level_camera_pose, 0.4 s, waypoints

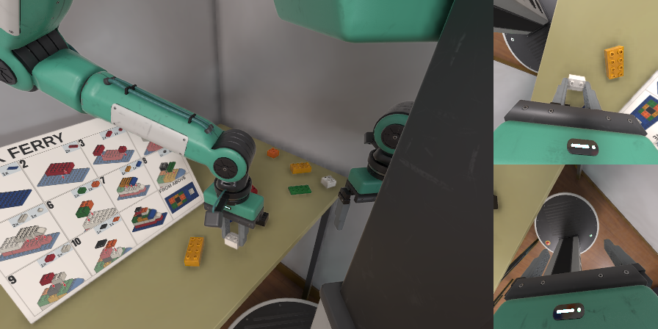R 250 383 361, 0 100 0, 99 0 12, 110. L -25 435 364, -1 100 1, -89 -1 46, 31. Base. Camera 491, 0 56 83, 100 -1 0
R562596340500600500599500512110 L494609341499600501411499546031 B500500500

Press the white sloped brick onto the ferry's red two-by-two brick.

L492590354499600500400499503016
